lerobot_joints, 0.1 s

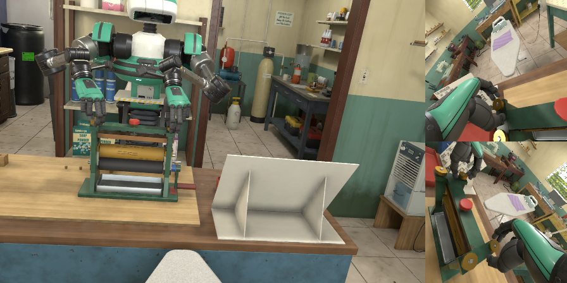R joints 70 34 -59 77 69 -68 -1, 607 -130 277, 0 -2 -100, 80 60 -1, 37, tips 15 21 124, 23 72 125, 6 73 125, -9 40 66, -21 39 59. L joints 63 22 -50 83 26 -94 56, 604 121 278, 0 1 -100, -95 -31 0, 37, tips 15 -21 124, 23 -73 125, 6 -73 125, -10 -41 66, -22 -39 59. Torso joints 427. Base. Camera 1789 88 630, -94 14 -31, 11 99 12
{"right_j1.pos": 70.2, "right_j2.pos": 34.4, "right_j3.pos": -58.6, "right_j4.pos": 77.4, "right_j5.pos": 68.9, "right_j6.pos": -68.2, "right_j7.pos": -1.5, "right_grip.pos": 38, "right_thumb_x.pos": 15.4, "right_thumb_y.pos": 20.9, "right_thumb_z.pos": 124.2, "right_index_x.pos": 23.4, "right_index_y.pos": 72.4, "right_index_z.pos": 124.8, "right_middle_x.pos": 6.2, "right_middle_y.pos": 72.6, "right_middle_z.pos": 124.9, "right_ring_x.pos": -9.4, "right_ring_y.pos": 39.8, "right_ring_z.pos": 65.5, "right_little_x.pos": -21.4, "right_little_y.pos": 38.9, "right_little_z.pos": 59.3, "left_j1.pos": 62.8, "left_j2.pos": 21.5, "left_j3.pos": -50.2, "left_j4.pos": 83.2, "left_j5.pos": 25.6, "left_j6.pos": -94.0, "left_j7.pos": 56.3, "left_grip.pos": 39, "left_thumb_x.pos": 14.8, "left_thumb_y.pos": -20.5, "left_thumb_z.pos": 124.2, "left_index_x.pos": 23.5, "left_index_y.pos": -73.0, "left_index_z.pos": 125.2, "left_middle_x.pos": 6.2, "left_middle_y.pos": -72.9, "left_middle_z.pos": 125.0, "left_ring_x.pos": -9.6, "left_ring_y.pos": -40.5, "left_ring_z.pos": 65.5, "left_little_x.pos": -21.7, "left_little_y.pos": -39.1, "left_little_z.pos": 59.4, "t1.pos": 426.8, "forward.pos": 0.0, "left.pos": 0.0, "turn_left.pos": 0.0}

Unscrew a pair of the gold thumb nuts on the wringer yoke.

{"right_j1.pos": 71.2, "right_j2.pos": 33.9, "right_j3.pos": -62.9, "right_j4.pos": 84.5, "right_j5.pos": 50.1, "right_j6.pos": -74.3, "right_j7.pos": 36.5, "right_grip.pos": 38, "right_thumb_x.pos": 15.9, "right_thumb_y.pos": 20.8, "right_thumb_z.pos": 124.2, "right_index_x.pos": 23.4, "right_index_y.pos": 72.4, "right_index_z.pos": 124.8, "right_middle_x.pos": 6.1, "right_middle_y.pos": 72.3, "right_middle_z.pos": 124.9, "right_ring_x.pos": -9.4, "right_ring_y.pos": 39.8, "right_ring_z.pos": 65.7, "right_little_x.pos": -21.2, "right_little_y.pos": 38.9, "right_little_z.pos": 59.4, "left_j1.pos": 61.0, "left_j2.pos": 27.4, "left_j3.pos": -46.7, "left_j4.pos": 84.5, "left_j5.pos": 41.5, "left_j6.pos": -80.5, "left_j7.pos": 27.8, "left_grip.pos": 39, "left_thumb_x.pos": 15.1, "left_thumb_y.pos": -21.2, "left_thumb_z.pos": 124.1, "left_index_x.pos": 23.5, "left_index_y.pos": -73.0, "left_index_z.pos": 125.2, "left_middle_x.pos": 6.2, "left_middle_y.pos": -73.6, "left_middle_z.pos": 125.0, "left_ring_x.pos": -9.6, "left_ring_y.pos": -40.5, "left_ring_z.pos": 65.1, "left_little_x.pos": -21.6, "left_little_y.pos": -39.1, "left_little_z.pos": 59.5, "t1.pos": 426.9, "forward.pos": 0.0, "left.pos": 0.0, "turn_left.pos": 0.0}
